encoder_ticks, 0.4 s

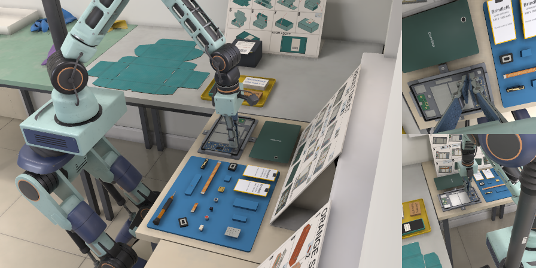R joints -45 39 -39 109 35 42 -14, 497 124 813, 5 1 -100, 1 -100 -1, 5. Torso joints 283. Base. Camera 889 -959 1642, -35 75 -57, 93 37 -8
1535,2490,1609,3283,2452,2524,1886,5,283,0,0,2048

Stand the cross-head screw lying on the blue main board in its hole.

1540,2498,1610,3270,2448,2544,1890,7,283,0,0,2048
